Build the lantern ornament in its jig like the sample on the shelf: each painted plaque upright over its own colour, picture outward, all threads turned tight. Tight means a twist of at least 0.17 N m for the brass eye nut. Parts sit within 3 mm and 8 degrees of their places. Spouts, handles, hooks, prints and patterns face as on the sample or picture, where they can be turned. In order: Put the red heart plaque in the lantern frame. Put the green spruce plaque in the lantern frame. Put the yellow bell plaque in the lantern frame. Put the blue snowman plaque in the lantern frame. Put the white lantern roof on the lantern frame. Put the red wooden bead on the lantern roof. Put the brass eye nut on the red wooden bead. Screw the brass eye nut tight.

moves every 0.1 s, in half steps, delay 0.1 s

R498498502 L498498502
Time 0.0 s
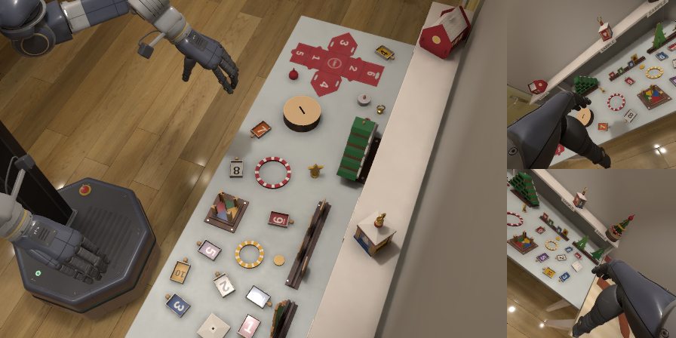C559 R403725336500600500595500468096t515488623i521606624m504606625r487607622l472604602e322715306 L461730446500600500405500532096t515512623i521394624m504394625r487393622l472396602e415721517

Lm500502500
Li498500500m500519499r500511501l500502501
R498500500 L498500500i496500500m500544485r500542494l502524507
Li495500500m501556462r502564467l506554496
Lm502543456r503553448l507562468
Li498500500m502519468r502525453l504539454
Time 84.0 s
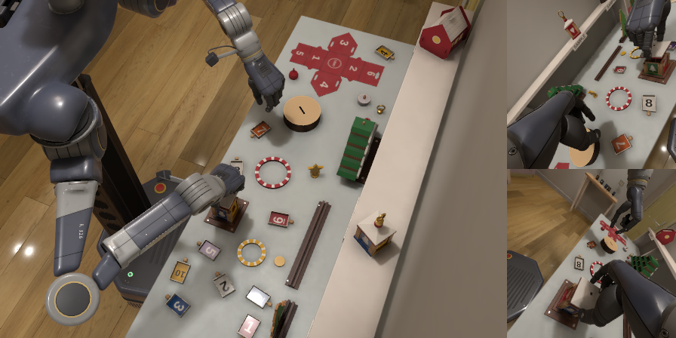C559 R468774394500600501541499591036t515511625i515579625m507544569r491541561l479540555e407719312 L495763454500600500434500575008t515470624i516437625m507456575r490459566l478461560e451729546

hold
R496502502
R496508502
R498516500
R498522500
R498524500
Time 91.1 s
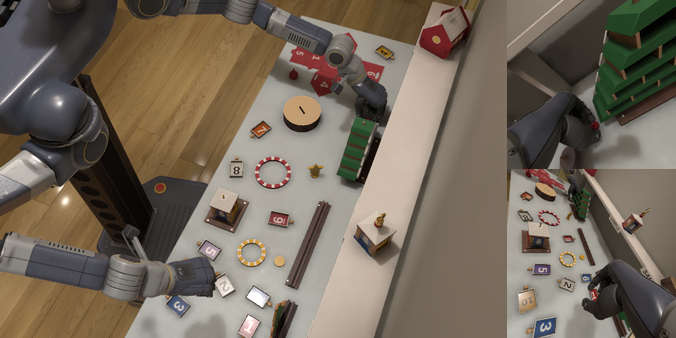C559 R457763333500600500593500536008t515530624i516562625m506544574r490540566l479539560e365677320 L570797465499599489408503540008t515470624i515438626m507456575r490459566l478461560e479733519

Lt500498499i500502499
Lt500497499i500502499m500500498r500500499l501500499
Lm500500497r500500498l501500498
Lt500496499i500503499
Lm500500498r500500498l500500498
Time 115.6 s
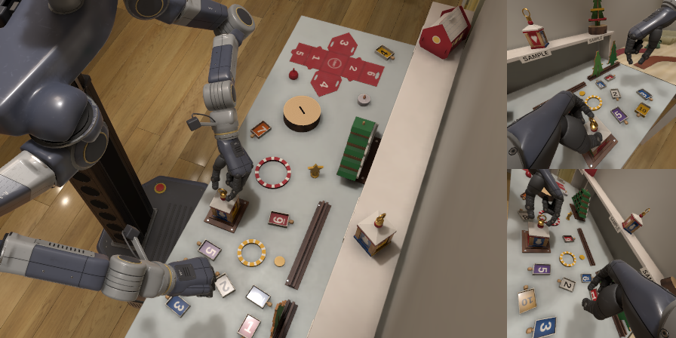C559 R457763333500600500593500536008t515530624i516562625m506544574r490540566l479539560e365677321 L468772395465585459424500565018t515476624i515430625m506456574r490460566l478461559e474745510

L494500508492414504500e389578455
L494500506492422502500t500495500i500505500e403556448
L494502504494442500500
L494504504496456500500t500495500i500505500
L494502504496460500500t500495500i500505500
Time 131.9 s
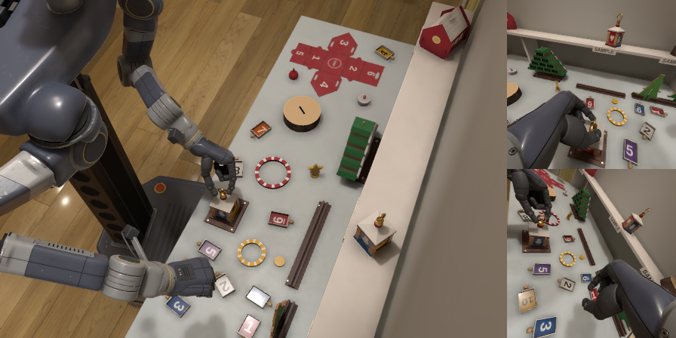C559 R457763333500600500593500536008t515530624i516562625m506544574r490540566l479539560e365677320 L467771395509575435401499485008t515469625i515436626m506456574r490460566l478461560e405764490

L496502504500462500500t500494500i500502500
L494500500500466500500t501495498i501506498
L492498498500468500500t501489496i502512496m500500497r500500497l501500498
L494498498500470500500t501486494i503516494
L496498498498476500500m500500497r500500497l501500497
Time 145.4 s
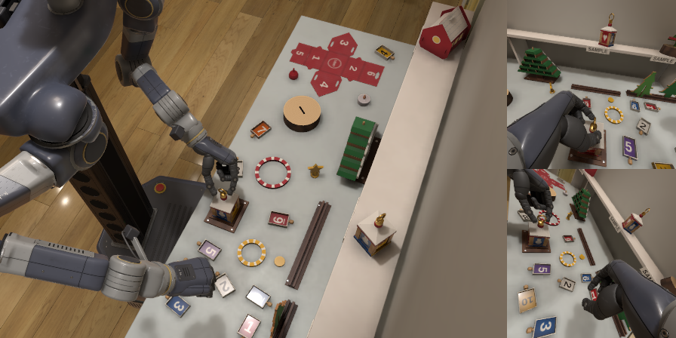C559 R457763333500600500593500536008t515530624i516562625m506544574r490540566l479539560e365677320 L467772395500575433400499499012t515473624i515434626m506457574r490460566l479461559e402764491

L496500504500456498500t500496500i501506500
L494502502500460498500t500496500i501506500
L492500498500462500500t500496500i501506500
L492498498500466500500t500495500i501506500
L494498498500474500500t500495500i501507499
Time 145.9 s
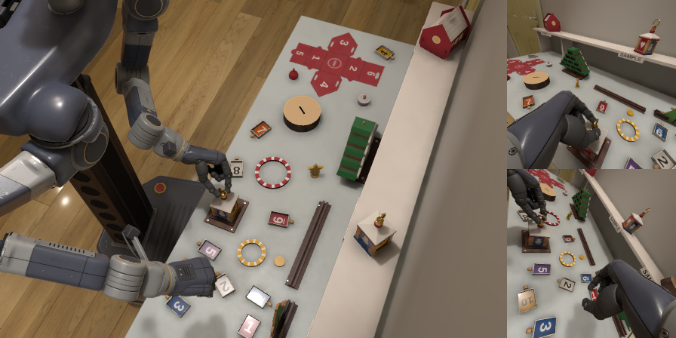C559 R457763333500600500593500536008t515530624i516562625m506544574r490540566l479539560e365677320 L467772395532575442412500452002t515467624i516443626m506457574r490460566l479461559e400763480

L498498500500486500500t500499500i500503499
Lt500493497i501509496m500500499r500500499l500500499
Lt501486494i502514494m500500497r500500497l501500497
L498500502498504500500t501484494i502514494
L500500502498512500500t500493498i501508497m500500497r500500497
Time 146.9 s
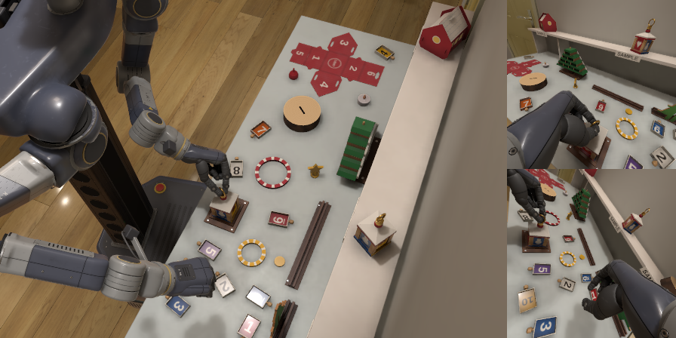C559 R457763333500600500593500536008t515530624i516562625m506544574r490540566l479539560e365677320 L468772395525574438407500463000t516461624i517448625m507456568r491460560l480461554e404765485

L504500502500550502500t500495498i501508497m500500497r500499498l500499498
L504500504500550500500m500500497
L506500504500552500500t500493497i501509496m500499498r499499499l500499499
L508502502500558500500t501491497i502511496r499499499l500499499
L508502500500562500500t501492497i502509496m500499499
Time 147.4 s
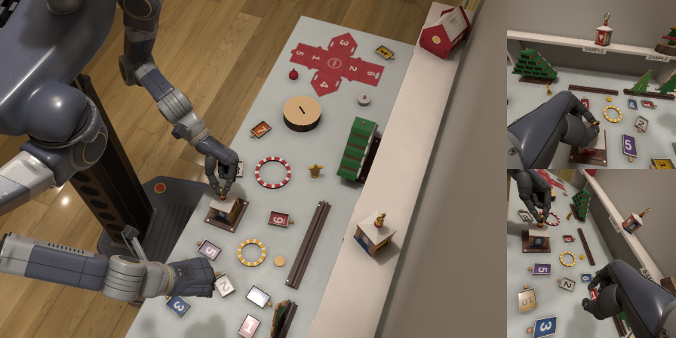C559 R457763333500600500593500536008t515530624i516562625m506544574r490540566l479539560e365677320 L468772395493575434400499510000t516462623i517449625m507456564r491460558l479460552e405764492

L506500498500568500500t500494498i501507497r500499499l500499499
L506500496500574500500t500492498i501509497r500499499
L504498494498580500500t500489496i502512495l500499499
L504500494498586500500t500487495i502513494r500498499
L504500492498590500500t501486495i503515493
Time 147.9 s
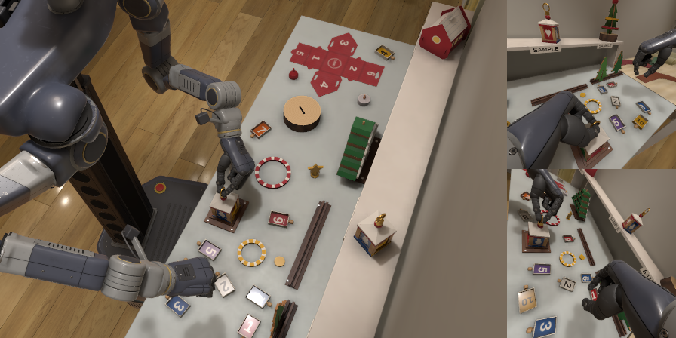C559 R457763333500600500593500536008t515530624i516562625m506544574r490540566l479539560e365677320 L469772394454575452428499569000t516462623i517449625m507455563r490458556l478459551e426767488

L502500492500590500500t501485494
L500500492500590500500
L498500492500590500500
L495500490500586500500
L494500492500578500500
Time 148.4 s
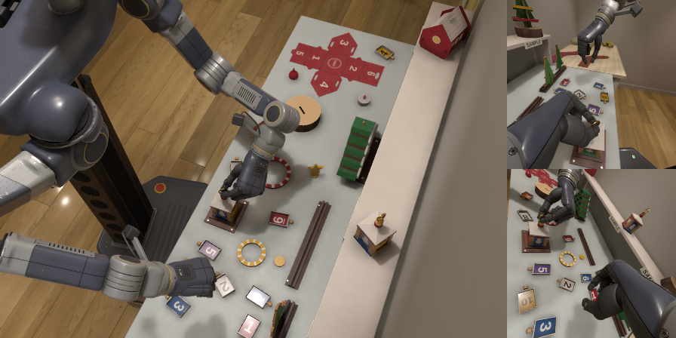C559 R457763333500600500593500536008t515530624i516562625m506544574r490540566l479539560e365677321 L469772393433574503505500600000t516462623i517449625m507455563r490457556l478458551e464757478

L494498494500566500500
L494498496500546500500
L496498500500526500500
Lt501489496i502512495
L498500504498502500500t500495499i501506498
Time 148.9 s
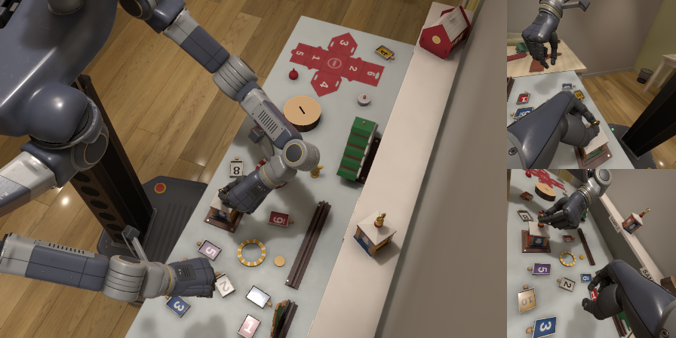C559 R457763333500600500593500536008t515530624i516562625m506544574r490540566l479539560e365677321 L468771393444574537555500583000t516462623i517449625m507455563r490457556l478458551e477742461

hold
L500498502500500498500
hold
hold
L498500502t500494498i501506498
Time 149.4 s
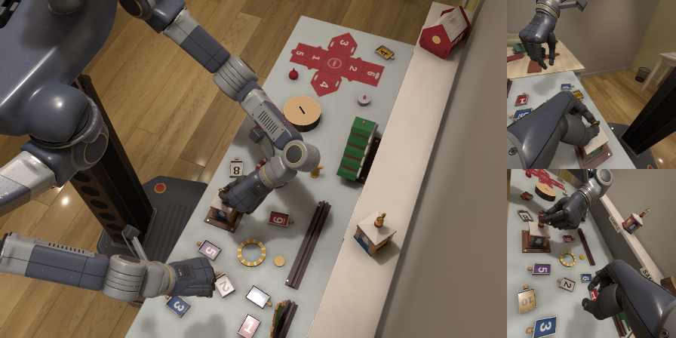C559 R457763333500600500593500536008t515530624i516562625m506544574r490540566l479539560e365677321 L469771393445575537556500583000t516461624i517450625m507455563r490457556l478458551e477742460

hold
Lt500495498i501505498m500500501r500500501l500500501
Lt500502500i500497500m500501504r499500503l501502502
Lt499510501i498486501m500501509r500504505l501502505
Lt500514501i498481501m500500508r500503508l501502507
Lt500512501l500501506
Lt500507500i499491500m500500502r500500504
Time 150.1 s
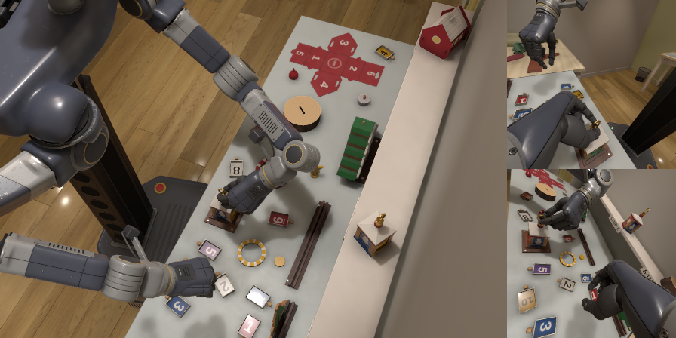C559 R457763333500600500593500536008t515530624i516562625m506544574r490540566l479539560e365677321 L469771393445575537556500583006t515469624i516439626m507456570r490460561l479460555e477742460

Lm500500502r500500502l500500502
hold
Lr500500501
Lm500501501
L498498502500496500500
L500498504500484500500e499512524
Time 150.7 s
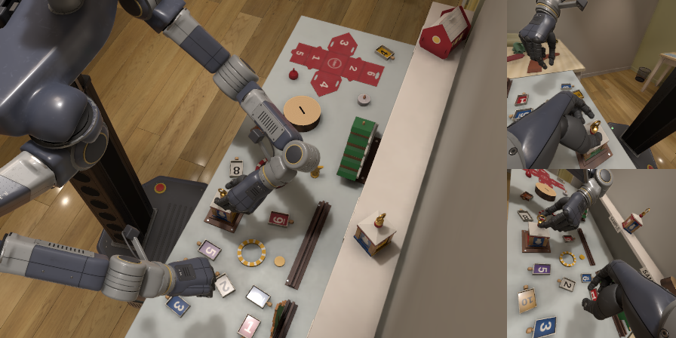C559 R457763333500600500593500536008t515530624i516562625m506544574r490540566l479539560e365677321 L469771393445575537556500583018t515476624i515430626m507456574r490460566l479461559e477742460

L500500508500466500500
L501502512500442500500
L501502514500422500500
L501500514500408500500
L499498514500400500500
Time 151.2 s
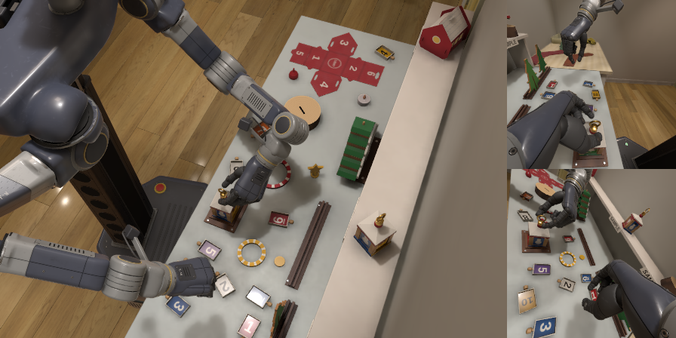C559 R457763333500600500593500536008t515530624i516562625m506544574r490540566l479539560e365677321 L469772394434575506508499600018t515476624i515430626m507457574r490460566l479461559e468754475

L495496512498400500500
L491496513498402500500
L491498511500404500500
L491500511502410500500
L489500509500422500500
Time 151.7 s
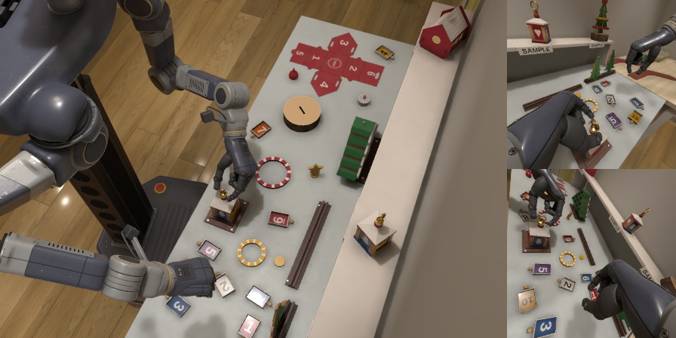C559 R457763333500600500593500536008t515530624i516562625m506544574r490540566l479539560e365677321 L469772394456574449424499565018t515476624i515430626m507457574r490460566l479461559e426768488

L488500507500432500500
L488500505502436500500t500496500i500505500e437486514
L488500503502436498500t500495500i500506500
L490500503500436498500t500495500i500506500
L490500501500438500500t500495500i500506500e509504487
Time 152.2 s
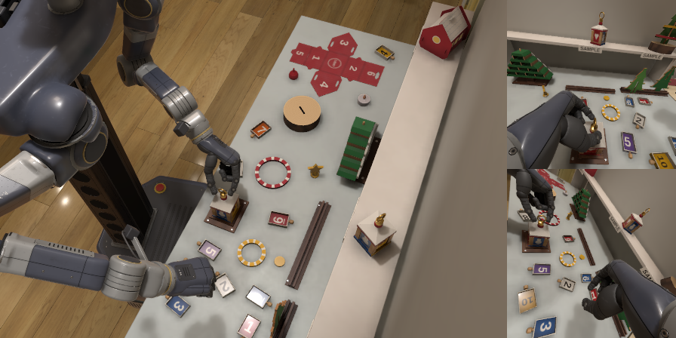C559 R457763333500600500593500536008t515530624i516562625m506544574r490540566l479539560e365677320 L468772395496575433400499505012t515473624i515435626m507457574r490460566l479461559e403764492

L492500502500440500500t500496500i501506500e529510476
L496500504500446498500t500496500i501506500e495502458
L494500502500450498500t500496500i501507500
L492498498500456500500t500495500i501506500
L494496496500464500500t500495500i501507500e455476445
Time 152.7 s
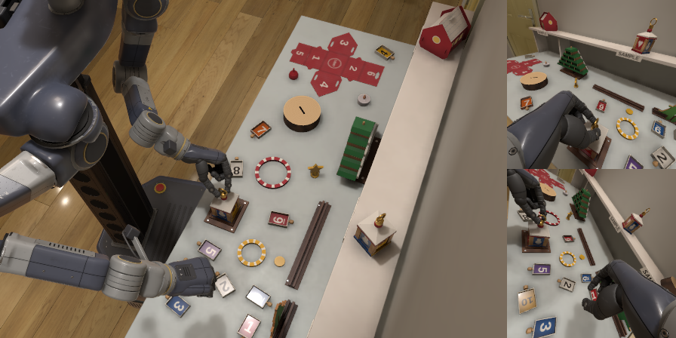C559 R457763333500600500593500536008t515530624i516562625m506544574r490540566l479539560e365677320 L467772395530575441411500454002t515467625i516443626m507457574r490460566l479461559e400763483

L496498498498474498500t500499500i500503499
Lt500493498i501509497m500500499r500500499l500500499
L500500504500498500500t501487495i502514494m500500497r500500497l500500497
L500500504t501485494i503515493l501500497
L500500502500506500500m500500497r500500497e510506507
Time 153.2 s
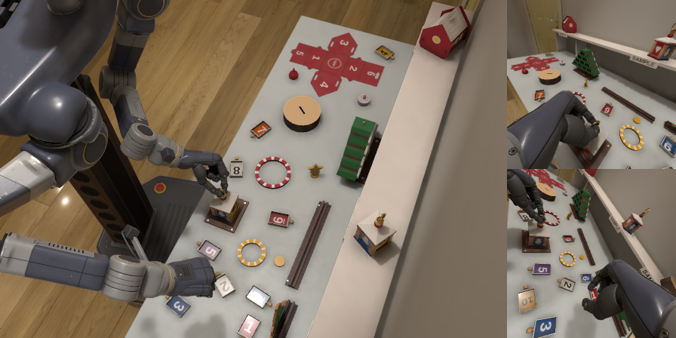C559 R457763333500600500593500536008t515530624i516562625m506544574r490540566l479539560e365677320 L467771395540574446419500441000t516462624i517449625m507457572r490460564l478461558e394759474

L500500502500516500500t501487495m500500497r500500497l501499498e526514524
L502500506500526500500i502514494m500500497l501499498
L502502506500536500500t501488496m500500497r500500497l500500498
L504500504500544500500t501491497i500510496m500500497r500500497l500500498e562524558
L506498502500546502500t499502501i495497501m499500506r500500505l500501505e531510548
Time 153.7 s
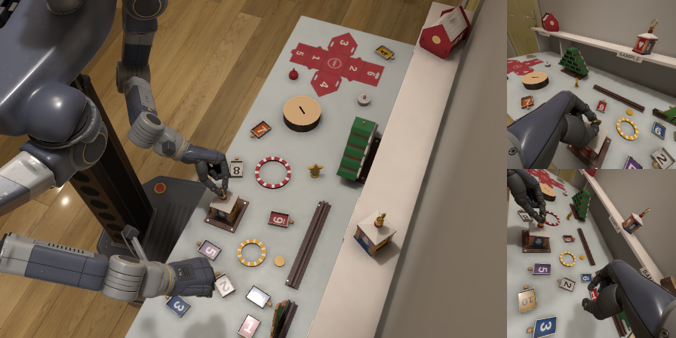C559 R457763333500600500593500536008t515530624i516562625m506544574r490540566l479539560e365677320 L467772395526574438408500461000t516460623i522452624m507457568r490460560l479460554e402764483

L506498500500548502500t499504501i495494501e486494533
L504500502500552500500t500499500i498499500m500500506
L506504504500552500500t501493498i501505498m500499499r500499499l500499499
L508504504500556500500t502488497i502510497m500500497r500500497l501500497
L506502502500544500500t502488496i502511496m500500497
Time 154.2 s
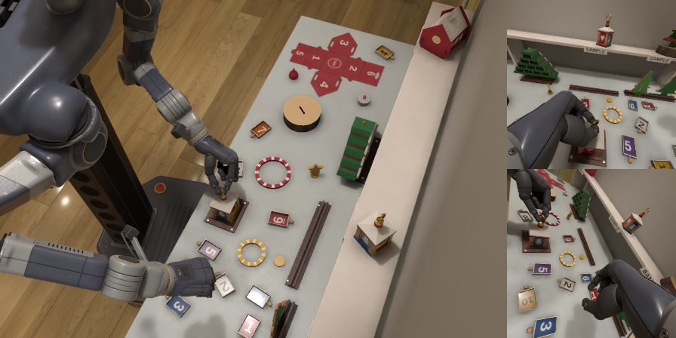C559 R457763333500600500593500536008t515530624i516562625m506544574r490540566l479539560e365677320 L468771395494574433400499508000t515461623i517450624m506456572r490460564l479460558e404764492

Lt502487495i502512495m500500497r500500497l501500498
Lt502487495i502512494m500500497r500500497l500500498
Lt502486495i502513494m500500497l500500498
L498498502t501486495m500500497r500500497l500500498
Lt501488495i500511495m500500497l500499498
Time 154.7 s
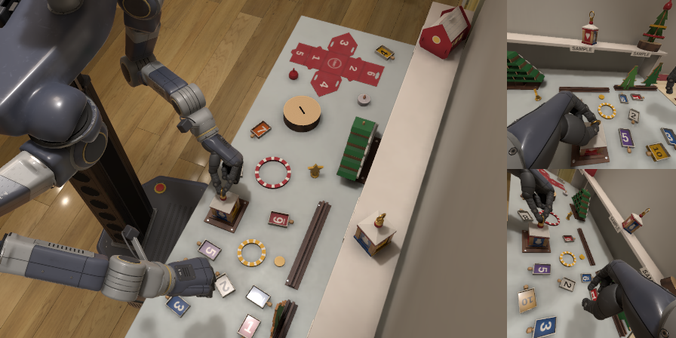C559 R457763333500600500593500536008t515530624i516562625m506544574r490540566l479539560e365677320 L468771395485574435402499522000t516460623i520451624m506456568r491460560l479461555e406765493

L500498502500504500500t500495498i498504498m500500497r499499497l500499498
L502500502500510500500i498504498m500500497l500499498
L502500502498522500500m500499498
L504500500500536500500r500498499l500499499
L504500498500548500500m500499499
